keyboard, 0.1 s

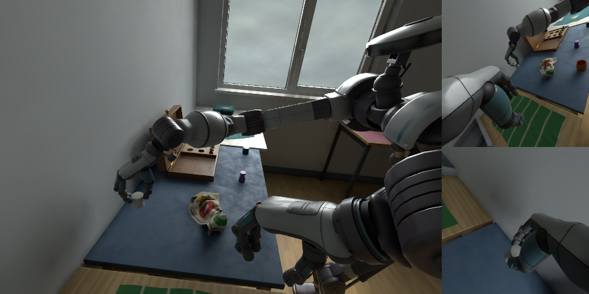R -256 489 564, -1 100 -1, -94 -1 -33, 32, tips 21 30 153, 30 82 155, 5 84 155. L 111 321 228, -7 100 5, 77 8 -64, 50, tips 21 -23 153, 30 -93 154, 6 -93 154. Base. Camera 1401, 3 44 90, 100 -7 0

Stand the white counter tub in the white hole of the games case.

R> d11 r1 w21 e1 x15 middle 1 0 -1 L> x1
